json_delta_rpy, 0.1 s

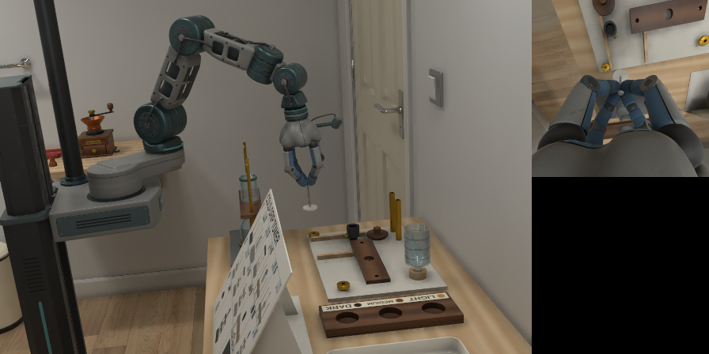R 549 -159 199, 9 -3 -100, -89 -46 -7, 9, tips 0 -14 157, 14 0 157, 0 14 157, -14 0 157. Base. Camera 177 -1686 692, 16 94 -29, 98 -20 -8

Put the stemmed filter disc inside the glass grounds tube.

{"arm": {"position": {"x": -10.8, "y": 2.1, "z": 19.9}, "rotation": {"roll": 0.0, "pitch": 0.1, "yaw": -0.3}, "grip": 0.00}}
